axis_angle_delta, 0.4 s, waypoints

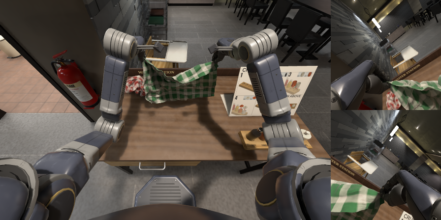R 620 -234 1138, 38 0 -92, 92 0 38, 0, tips 14 38 124, 24 46 124, 6 49 125, -10 43 56, -22 42 51. L 623 106 1143, 39 0 -92, -92 0 -39, 0, tips 13 -39 125, 24 -47 125, 6 -50 126, -10 -43 56, -22 -42 51. Base. Head 0 54. Camera 107 -1 1451, 58 0 -81, 0 -100 0

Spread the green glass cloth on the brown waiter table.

right position: 0.2 0.0 0.0; rotation: 0.02 1.00 0.06 0.4; thumb: 0.7 4.2 -2.5; index: -0.8 -2.0 -1.1; middle: -0.3 -1.9 -1.3; ring: 0.0 0.0 0.0; little: 0.1 -0.1 0.1
left position: 0.1 0.0 0.0; thumb: 0.7 -3.9 -2.0; index: -0.6 1.6 -0.8; middle: -0.1 1.8 -1.1; ring: 0.0 0.0 0.0; little: 0.1 0.1 0.1
base: -0.4 0.0 0.0
